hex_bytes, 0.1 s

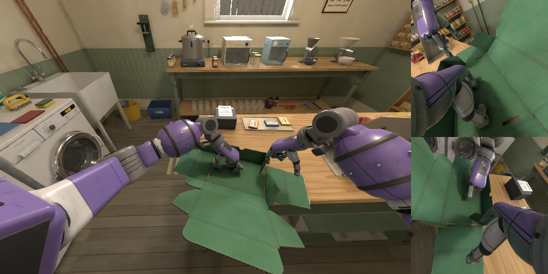R 276 416 299, 20 96 -20, -66 28 70, 60, tips 15 -5 124, 15 96 125, 6 44 75, -10 40 66. L 89 500 337, -5 99 -12, -96 -2 27, 30, tips 16 -16 107, 16 -78 108, 6 -44 74, -10 -40 66. Base. Head 20 42. Camera 1379, 0 67 74, 100 0 0

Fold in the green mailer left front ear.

7CE8AA7EC7FC7F07EC5D0800800800800800800800800800800800800800800800800800800A81800800800800800800800800800800800800800800800800800
